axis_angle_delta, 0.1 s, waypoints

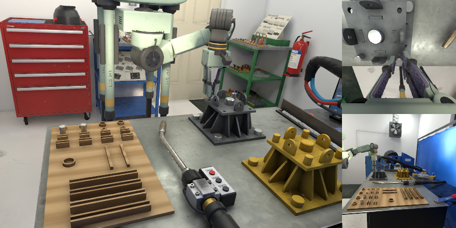R 497 167 143, 0 0 -100, -1 -100 0, 16. Base. Camera 1265 -314 432, -84 36 -40, 36 93 8

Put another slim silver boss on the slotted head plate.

position: 0.0 0.0 -0.8; rotation: 0.66 0.75 0.09 0.5; gripper: 0.0
base: -0.1 0.0 0.0
